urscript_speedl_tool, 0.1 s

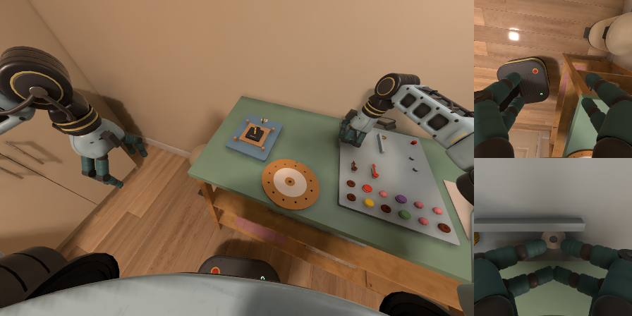R 411 446 425, -11 99 4, -38 0 -93, 13, tips 19 -14 109, 19 15 109, -19 6 108, -19 -6 108. L -285 333 228, 0 100 0, 28 0 96, 79, tips 19 47 131, 19 -48 131, -19 -48 131, -19 48 131. Base. Camera 453, 0 80 60, 100 0 0

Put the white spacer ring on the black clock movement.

speedl(in_tool([-0.006, -0.001, -0.051, 0.00, 0.00, 0.00]), a=5) # right
rq_move(255) # right
set_thumb([0.000, 0.000, 0.000]) # right
set_index([0.000, 0.000, 0.000]) # right
set_middle([0.000, 0.000, 0.000]) # right
set_ring([0.000, 0.000, 0.000]) # right
speedl(in_tool([0.000, 0.000, 0.000, 0.00, 0.00, 0.00]), a=5) # left
rq_move(75) # left
set_thumb([0.000, 0.000, 0.000]) # left
set_index([0.000, 0.000, 0.000]) # left
set_middle([0.000, 0.000, 0.000]) # left
set_ring([0.000, 0.000, 0.000]) # left
set_base([0.000, 0.000, 0.00])
